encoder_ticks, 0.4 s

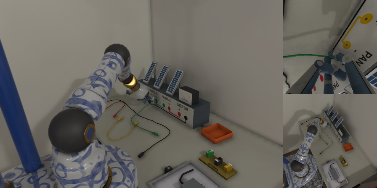R joints -39 65 21 66 -73 46 98, 589 453 45, 61 -1 -80, 80 -2 61, 15, tips 0 28 100, 9 -3 146, -8 -3 146. Torso joints 540. Base. Camera -7 -477 579, 46 80 -40, 85 -52 -7
1604,2787,2289,2800,1219,2575,3158,15,0,28,100,9,-3,146,-8,-3,146,540,0,0,2048

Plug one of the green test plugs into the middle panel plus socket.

1611,2798,2291,2772,1224,2577,3136,22,0,27,99,9,12,148,-11,13,148,540,0,0,2048
